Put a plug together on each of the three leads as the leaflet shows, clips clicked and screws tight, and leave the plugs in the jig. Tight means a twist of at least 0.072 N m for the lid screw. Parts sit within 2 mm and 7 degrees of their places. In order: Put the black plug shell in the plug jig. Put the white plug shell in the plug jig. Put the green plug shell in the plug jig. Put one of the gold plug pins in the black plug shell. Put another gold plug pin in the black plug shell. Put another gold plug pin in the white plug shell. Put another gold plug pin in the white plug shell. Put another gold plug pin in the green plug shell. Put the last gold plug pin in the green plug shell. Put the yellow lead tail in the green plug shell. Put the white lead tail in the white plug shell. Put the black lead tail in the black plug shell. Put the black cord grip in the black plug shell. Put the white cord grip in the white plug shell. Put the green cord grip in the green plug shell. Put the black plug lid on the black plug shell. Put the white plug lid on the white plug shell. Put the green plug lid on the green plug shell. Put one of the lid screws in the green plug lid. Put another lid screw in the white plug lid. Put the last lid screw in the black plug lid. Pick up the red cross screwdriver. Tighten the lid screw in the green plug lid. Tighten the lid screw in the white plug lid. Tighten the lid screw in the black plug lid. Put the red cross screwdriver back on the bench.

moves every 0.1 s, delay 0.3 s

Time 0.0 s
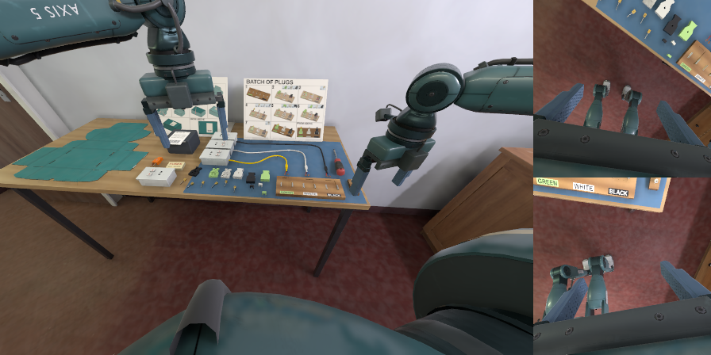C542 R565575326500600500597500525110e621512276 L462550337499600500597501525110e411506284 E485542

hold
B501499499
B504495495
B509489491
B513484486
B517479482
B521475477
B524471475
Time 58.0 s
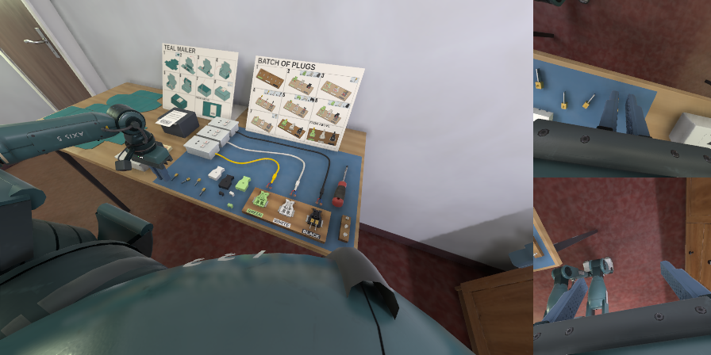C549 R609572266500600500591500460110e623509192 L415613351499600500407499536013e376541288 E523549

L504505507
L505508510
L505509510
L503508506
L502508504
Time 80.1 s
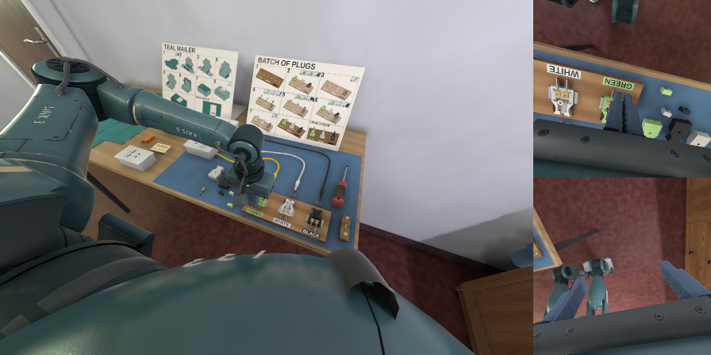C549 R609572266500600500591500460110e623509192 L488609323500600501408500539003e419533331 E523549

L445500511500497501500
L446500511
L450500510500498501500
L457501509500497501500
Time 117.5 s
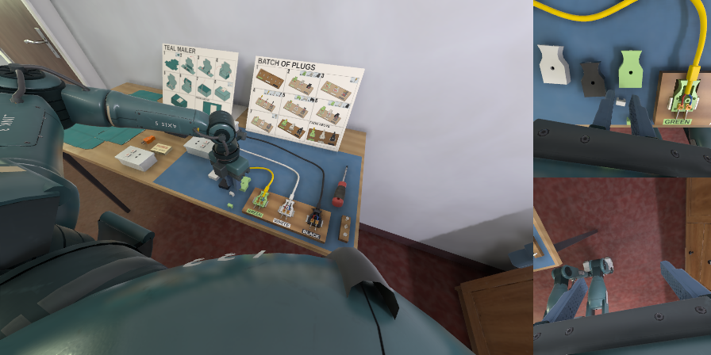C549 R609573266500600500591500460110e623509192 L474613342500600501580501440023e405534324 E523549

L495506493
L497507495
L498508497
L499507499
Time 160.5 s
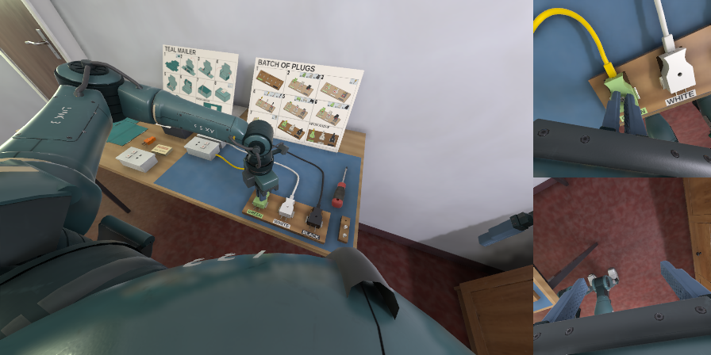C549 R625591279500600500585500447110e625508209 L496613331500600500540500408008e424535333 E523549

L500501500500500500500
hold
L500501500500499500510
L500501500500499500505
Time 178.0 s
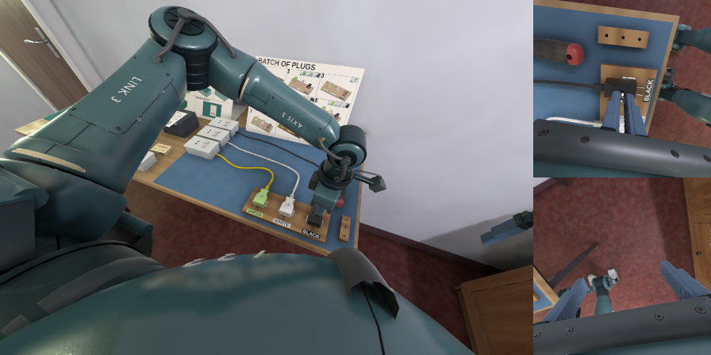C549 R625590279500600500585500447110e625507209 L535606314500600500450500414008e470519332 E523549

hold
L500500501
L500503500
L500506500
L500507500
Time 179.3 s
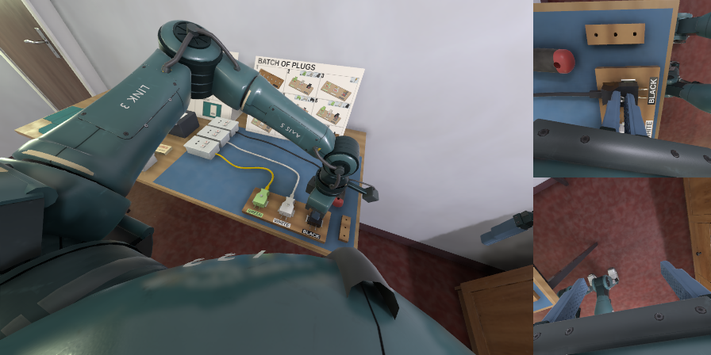C549 R625590279500600500585500447110e625507209 L535611314500600500432500427008e470523333 E523549

L500502500500558499500
L500502500500558499500
L501502500500557500500
L501502500501557500500
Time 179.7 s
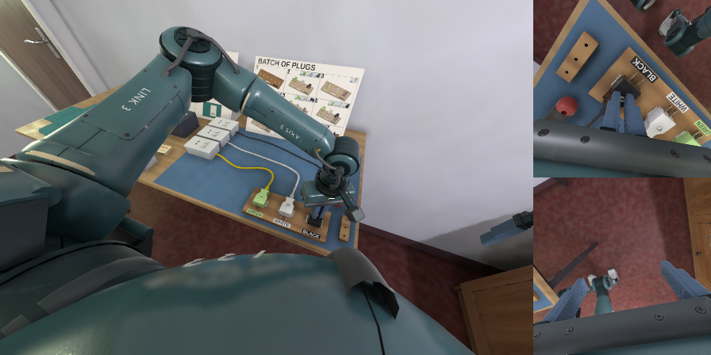C549 R625590279500600500585500447110e625508209 L535611314500600501400500501008e470524333 E523549

L501502500500557500500e501502500
L501502500500557500500
L501502500500558500500
L501502500500558499500
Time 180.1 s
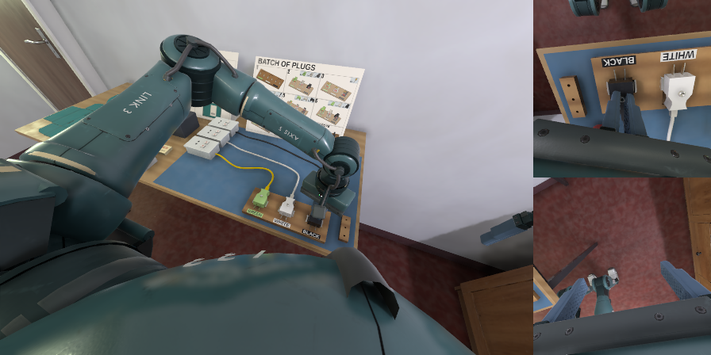C549 R625590279500600500585500447110e625508209 L535611314500600501433499574008e469527334 E523549

L501502500500558499500
L501502500500558499500
L501502500500558500500e500500500
L501502500500557500500
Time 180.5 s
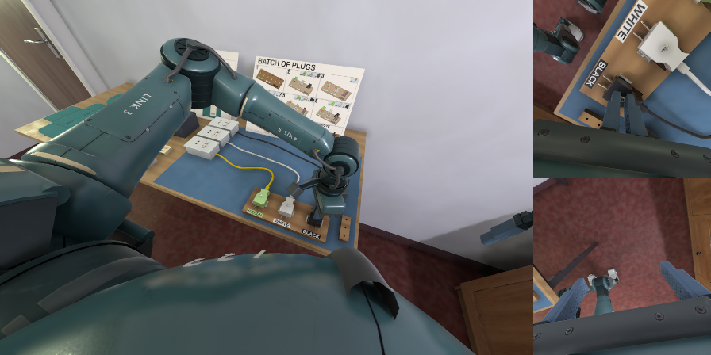C549 R625590279500600500585500447110e625508209 L535611314500600501510499600008e469528334 E523549

L501502500500558500500
L501502500500557500500
L500502500500558500500
L500502500500557500500
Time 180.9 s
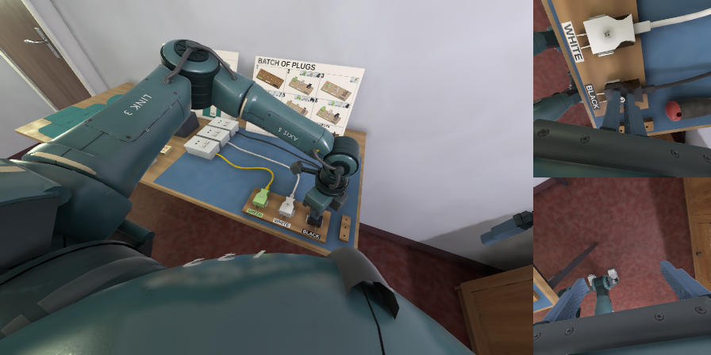C549 R625590279500600500585500447110e625507209 L535611314500600501581500559008e468528334 E523549

L500502500500557500500
L500502500500557500500e500501500
L500502500500558500500
L500502500500558500500
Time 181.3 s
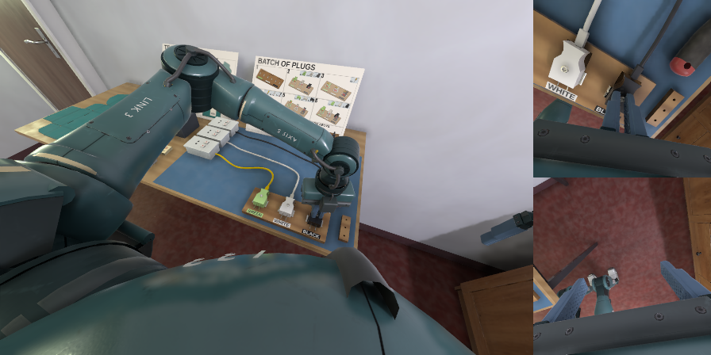C549 R625590279500600500585500447110e625507209 L535611314500600501598500480008e468530335 E523549

L500502500500558500500
L500502500500557500500
L500502500500553500500e500499500
L500502500500535500500
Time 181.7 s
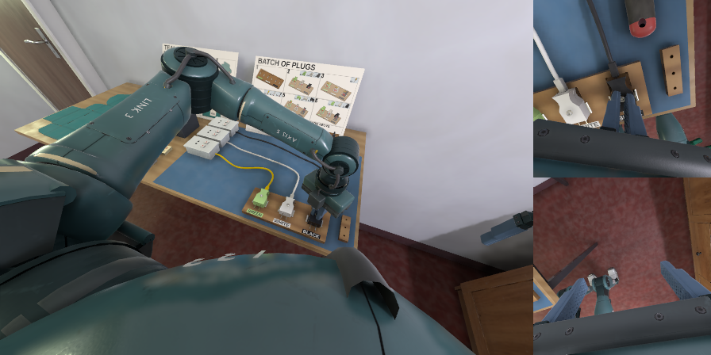C549 R625590279500600500585500447110e625507209 L535611314500600500550500414008e467531335 E523549

hold
L500502500501503500500
hold
hold
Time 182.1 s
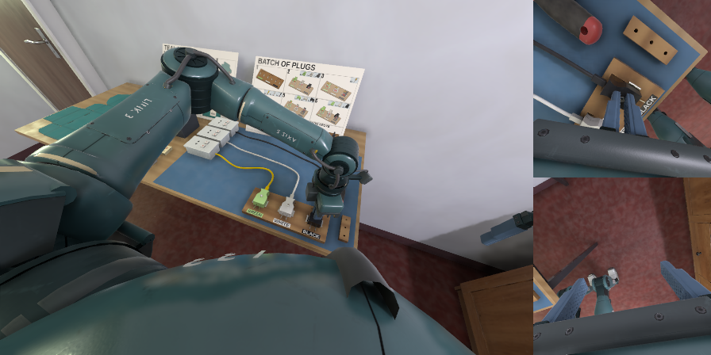C549 R625590279500600500585500447110e625508209 L535611314500600500492500400008e467531335 E523549

L500502500500500500510
L500502500500500500505
hold
hold
hold
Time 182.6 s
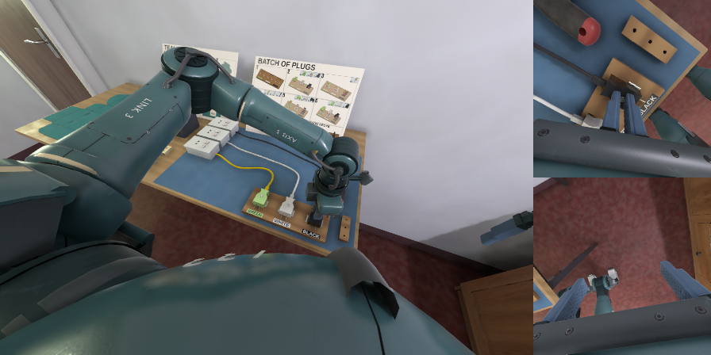C549 R625590279500600500585500447110e625507209 L535611314500600501491501400008e467531335 E523549

hold
L500499500
L500493500
L498487501500499500500
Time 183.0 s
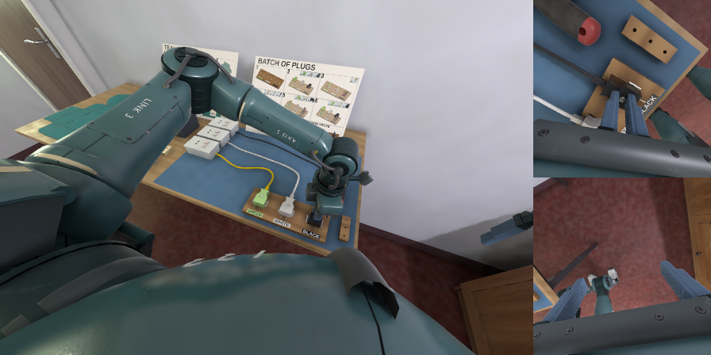C549 R625590279500600500585500447110e625507209 L535612314500600501491501400013e467531335 E523549

L489485506500495500500
L477485511500489500500
L465488516499484500500
L457489520499481500500
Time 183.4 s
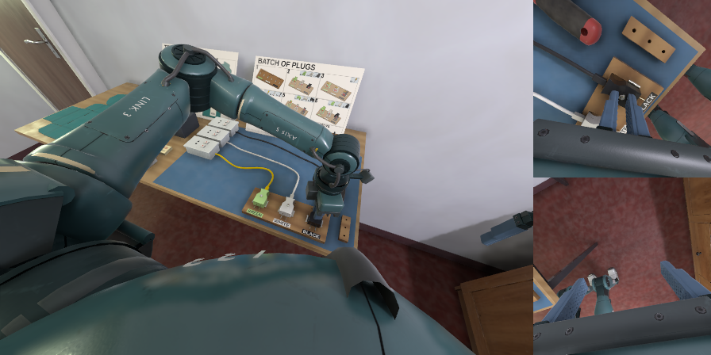C549 R625590279500600500585500447110e625507209 L535609314500600501492501400013e466529335 E523549

L453490521500479501500
L453490522500479501500
L453490521500479500500e449493492
L453490521500479500500e450493488
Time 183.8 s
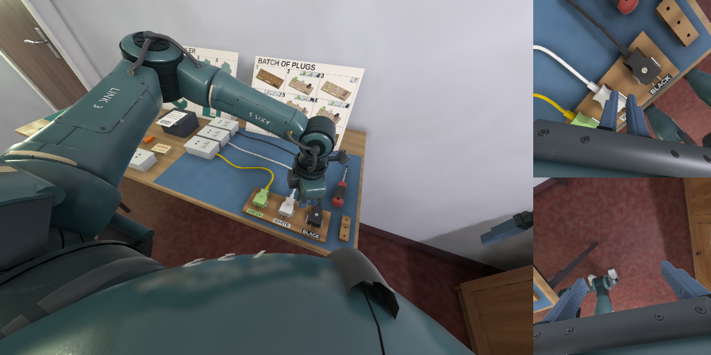C549 R625590279500600500585500447110e625508209 L521604321501600500513500401013e451526336 E523549

L453490522500479501500e451495485
L453490522499479501500
L454490522500479500500
L453490521500480500500
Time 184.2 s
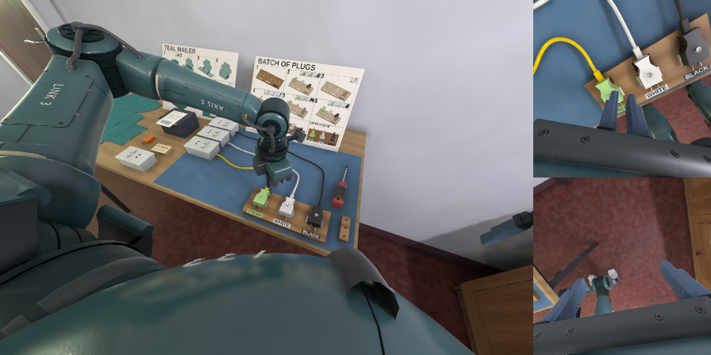C549 R625590279500600500585500447110e625508209 L501599330501600501543500410013e429523333 E523549

L453490521500480501500
L455490521500480501500e467502477
L460492519500482501500
L467493515500485500500
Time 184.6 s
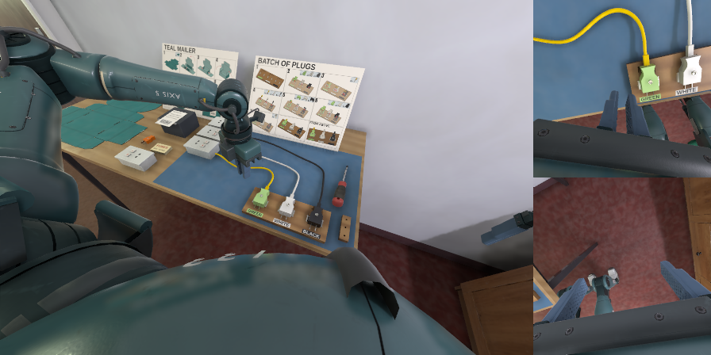C549 R625590279500600500585500447110e625507208 L481594339501600500568500427013e409524325 E523549

L476496511500489500500
L484497508500493501500
L493498504500496501500
hold
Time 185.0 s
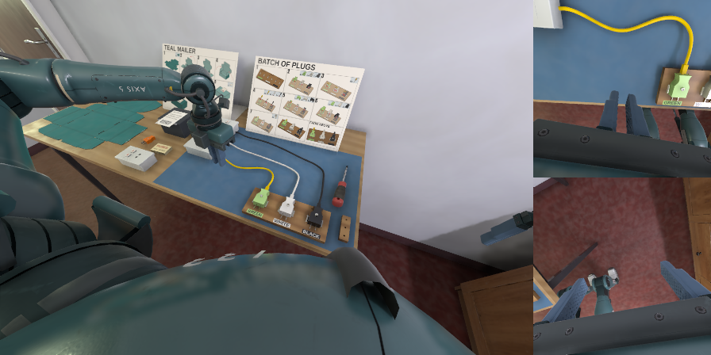C549 R625590279500600500585500447110e625508209 L464591347501600500585499448013e396526316 E523549

L500500500
hold
L500500500
R501500500
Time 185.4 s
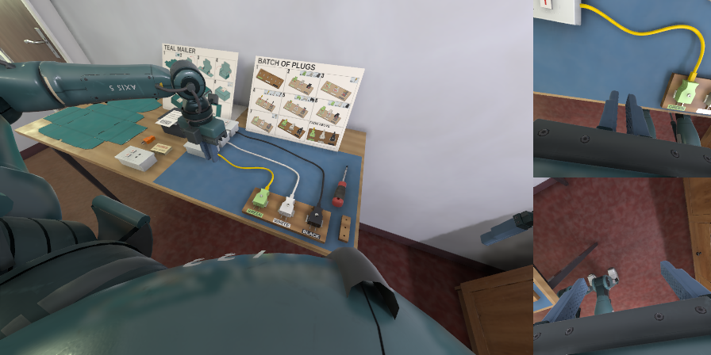C549 R625590279500600500585500447110e625507209 L460590350500600500589500454013e394527314 E523549

R502499499501501500500
R505499497501503500500
R507499495501504500500
R510499493502505501500
R511498492503506501500
R512499491503508501500e501509483
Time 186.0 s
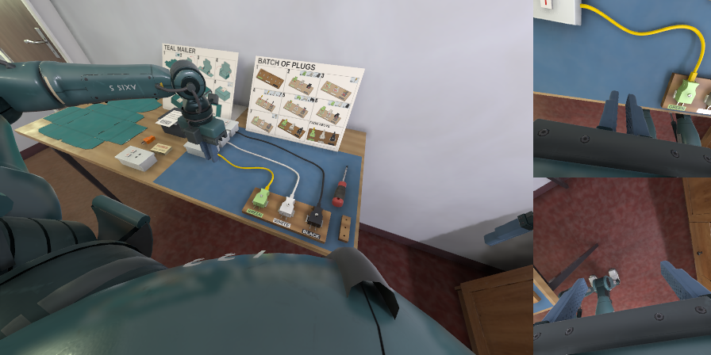C549 R626590278500600501583501445110e625508207 L460590350500600500589500454013e394527314 E523549

R512500491503509502500e500509483
R512501491503509503500
R511503491504509503500
R508506492504509504500
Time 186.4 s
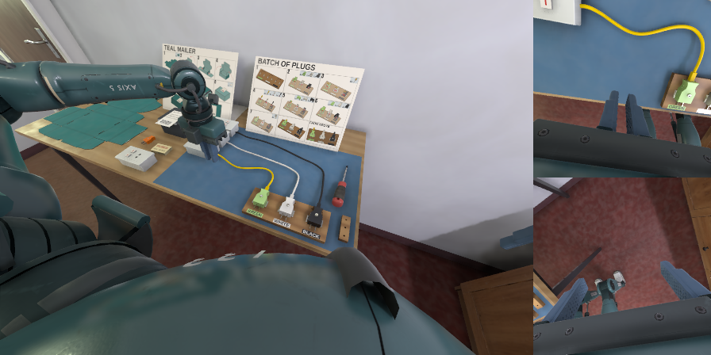C549 R631589274499600505577504437110e626512201 L460590350500600500589500454013e394527314 E523549

R505508493504509505500
R502510497504508506500e501527485
R499512501505507507500e501533488
R495514505505506508500e502537494
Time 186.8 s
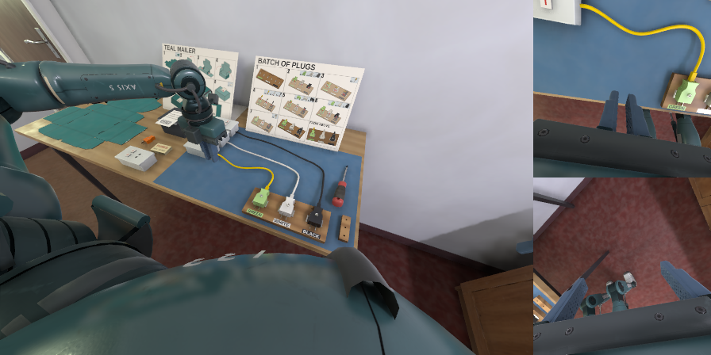C549 R635591270494599512567513427110e626519192 L460590350500600500589500454013e394527314 E523549

R489514511505505509500e502536500
R484514517504503509500e502537506
R479514523504501509500e502538512
R475510530505499508500e502536520
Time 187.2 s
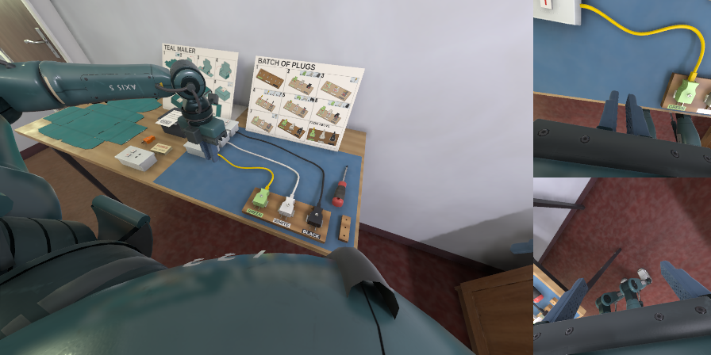C549 R634596272485597520558525422110e626533187 L460590350500600500589500454013e394527314 E523549

R471508533504497507500e501535524
R468504536504495506500e501529530
R464500540504493505500e500526536
R462495541503492504500e500519541
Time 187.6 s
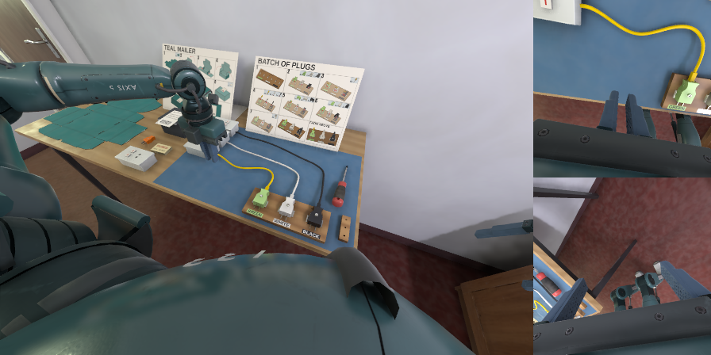C549 R624601282473593526553537424110e627549192 L460590350500600500589500454013e394527314 E523549

R459491541503491502500e499513545
R459487540503490500500e498507546
R458484539502489498500e496501549
R458482536502489496500e494496550
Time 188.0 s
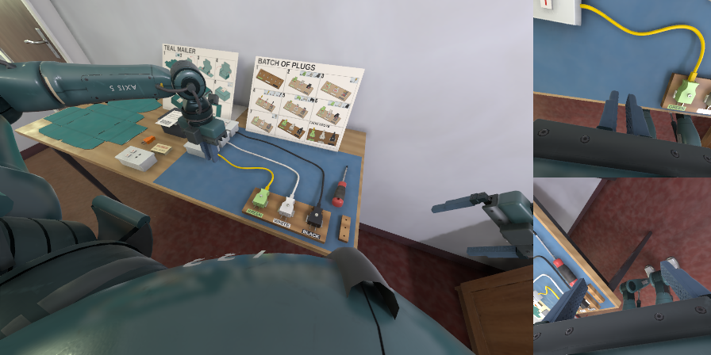C549 R609601299463589527558544432110e627560208 L460590350500600500589500454013e394527314 E523549

R458483533501489495500e492491549
R458485530500489493500e490487548
R459488526498490492500e486483550
R461493522496492491500e483481548
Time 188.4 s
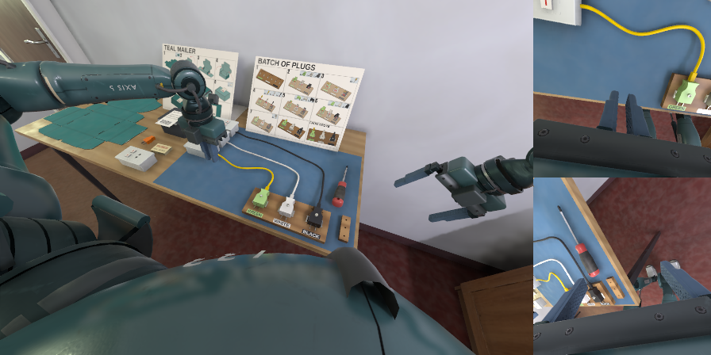C549 R591594316463590523570543444110e626561228 L460590350500600500589500454013e394527314 E523549

R465497519495494490500e481480544
R470500515494496490500e480481538
R475502511494497490500e480481533
R479503509495498490500e480482529
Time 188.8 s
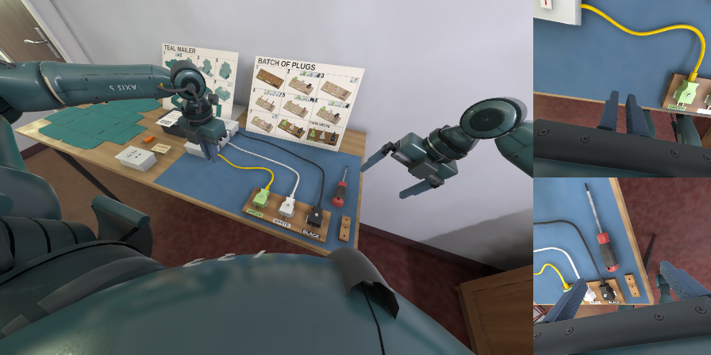C549 R574590327472595514582531452110e621554249 L460590350500600500589500454013e394527314 E523549

R484503507496498490500e482485523
R487503506496499491500e483488519
R490502505497500492500e484489517
R493501504498500493500e488490512
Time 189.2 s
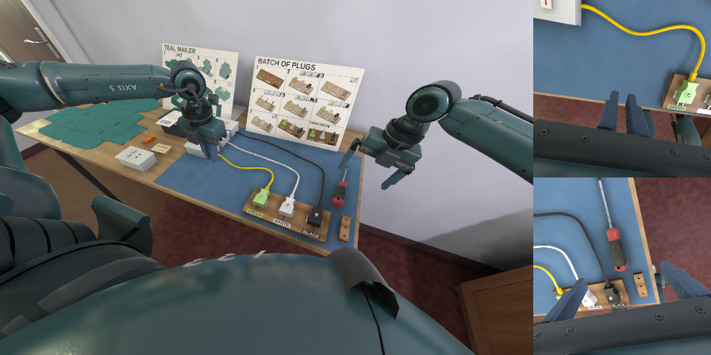C549 R564591332486599505588514454110e612546264 L460590350500600500589500454013e394527314 E523549

R495501503499500495500e490492510
R497500502499500497500
R498500501
R500500500500500499500
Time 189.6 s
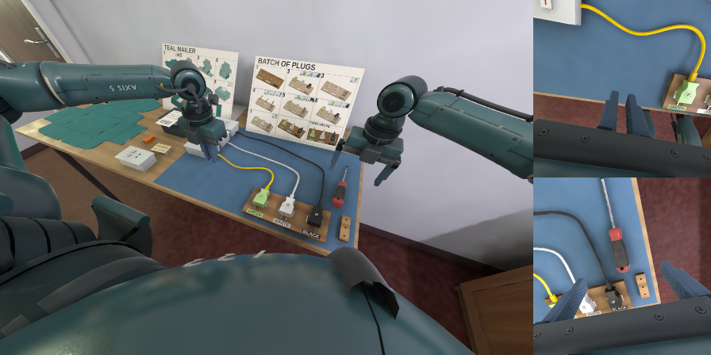C549 R560591334498600501589502454110e605541272 L460590350500600500589500454013e394527314 E523549

R500500500
hold
hold
R502505504500500500460
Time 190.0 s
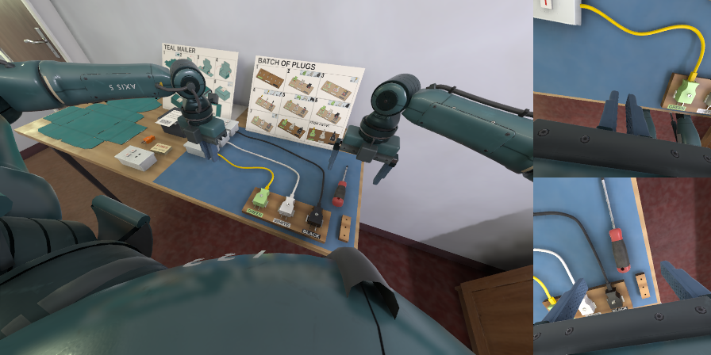C549 R559591334500600500589500454110e604540273 L460590350500600500589500454013e394527314 E523549

R504511509500500500460
R507519516500500500460
R509524520500500500460
R509526521501500500460
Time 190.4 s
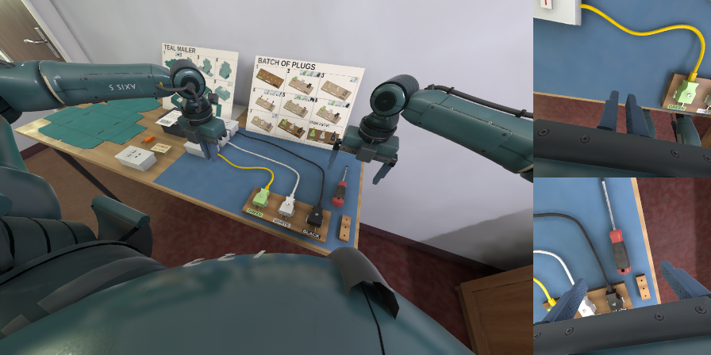C549 R560592335500600500589500454106e603540274 L460590350500600500589500454013e394527314 E523549

R509525521501500500460
R507520515501500500468
R504514509
R501507504
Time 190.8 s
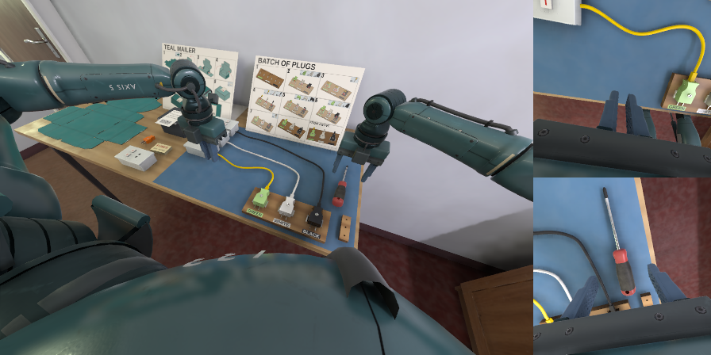C549 R563602343500600500589500454070e599544276 L460590350500600500589500454013e394527314 E523549

R500502501
R500500500500500500500
hold
R500501500 L501500500500499500537
